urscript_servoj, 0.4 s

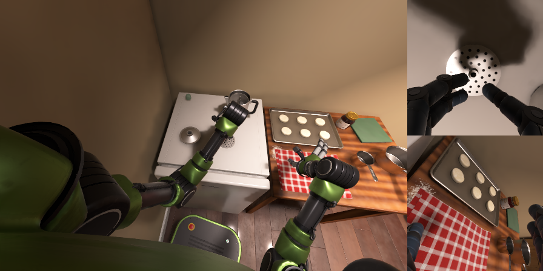R joints 12 -3 133 16 -106 25, 542 -291 968, 84 -19 -51, 36 -52 78, 126, tips 0 -75 146, 12 74 147, -12 74 147. L joints -23 18 106 -23 -90 -150, 569 54 916, 0 0 -100, 97 23 0, 17, tips 0 18 146, 12 -17 146, -12 -16 146. Torso joints 584. Base. Camera 100 22 1577, 52 18 -83, 32 -95 0
servoj([0.2134, -0.0603, 2.3181, 0.2857, -1.8555, 0.4336]) # right
rq_move(0) # right
set_thumb([0.000, -0.075, 0.146]) # right
set_index([0.012, 0.074, 0.147]) # right
set_middle([-0.012, 0.074, 0.147]) # right
servoj([-0.4097, 0.3141, 1.8494, -0.3938, -1.5740, -2.6215]) # left
rq_move(221) # left
set_thumb([0.000, 0.018, 0.146]) # left
set_index([0.012, -0.017, 0.146]) # left
set_middle([-0.012, -0.016, 0.146]) # left
set_torso([0.584])
set_base([0.000, 0.000, 0.0000])

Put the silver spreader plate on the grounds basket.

servoj([-0.4115, 0.2645, 1.7903, -0.4019, -1.4685, -2.5786]) # left
rq_move(204) # left
set_thumb([0.000, 0.022, 0.146]) # left
set_index([0.012, -0.021, 0.146]) # left
set_middle([-0.012, -0.021, 0.146]) # left
set_base([0.000, 0.000, -0.0002])
